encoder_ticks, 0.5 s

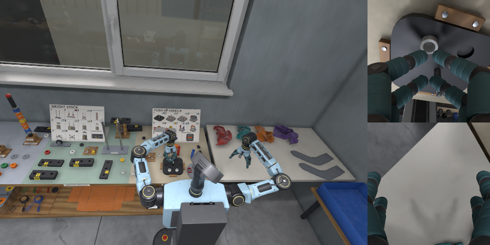R joints -23 99 45 113 -73 107 161, 378 -382 207, -1 0 -100, 65 76 -1, 112, tips 19 -66 131, 19 66 131, -19 66 131, -19 -66 131. L joints 94 23 -100 71 -72 90 -28, 509 103 50, -23 -5 -97, 26 -97 -1, 5, tips 19 12 128, 19 -9 127, -19 -8 127, -19 9 127. Torso joints 537. Base. Camera -457 186 1236, 76 -12 -64, -7 -99 10
1790,3176,2557,3332,1214,3260,3876,112,19,-66,131,19,66,131,-19,66,131,-19,-66,131,3120,2312,905,2858,1233,3069,1725,5,19,12,128,19,-9,127,-19,-8,127,-19,9,127,537,0,0,2048

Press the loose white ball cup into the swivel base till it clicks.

1790,3176,2557,3332,1214,3260,3876,112,19,-66,131,19,66,131,-19,66,131,-19,-66,131,3107,2309,900,2855,1226,3056,1723,0,19,12,131,19,-12,131,-19,-10,131,-19,11,131,537,0,0,2048
